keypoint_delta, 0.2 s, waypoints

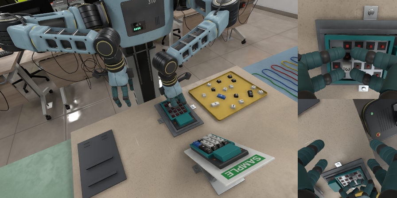R -146 408 425, 0 100 0, 4 0 100, 70, tips 19 -43 131, 19 43 131, -19 43 131, -19 -43 131. L 51 508 456, 16 98 7, 39 0 -92, 5, tips 19 11 109, 19 -10 109, -19 -12 109, -19 11 109. Base. Camera 543, -9 72 69, 99 13 0

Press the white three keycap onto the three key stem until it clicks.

R500500500500500500500500500t500499499i500501500m500500500r500500500 L516490504505501489494501511t500506500i500494500m500495500r500505500 B500500500
